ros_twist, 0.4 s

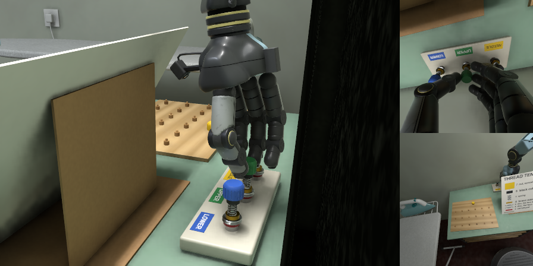R 793 -41 854, 19 -6 -98, 33 94 1, 23, tips 0 -23 176, 30 17 177, 0 23 178, -30 17 177. Camera 843 -566 1077, -21 92 -34, 97 23 2

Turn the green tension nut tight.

twist: {linear: {x: 0.001, y: 0.001, z: 0.002}, angular: {x: -0.02, y: 0.00, z: -1.13}}
gripper: {position: 0.008}
thumb: {thumb_x: 0.000, thumb_y: 0.000, thumb_z: 0.000}
index: {index_x: 0.000, index_y: 0.000, index_z: 0.000}
middle: {middle_x: 0.000, middle_y: 0.000, middle_z: 0.000}
ring: {ring_x: 0.000, ring_y: 0.000, ring_z: 0.000}
